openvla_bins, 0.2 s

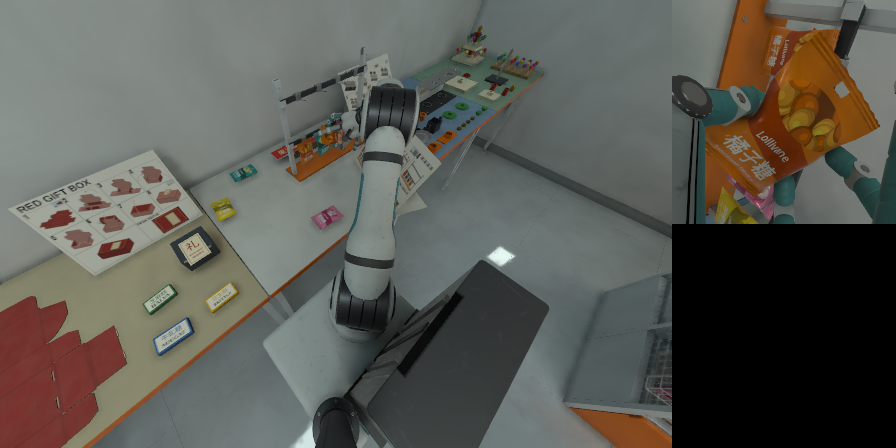R -5 -377 953, -65 11 75, -5 -99 10, 68, tips 0 -42 147, 108 -35 133, 24 34 147, -25 34 147, -108 -35 133. Base. Camera 799, 0 -57 -82

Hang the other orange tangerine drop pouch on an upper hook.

146 103 124 116 120 181 107 128 128 128 128 127 127 128 128 128 128 128 128 127 128 128 128 128 128
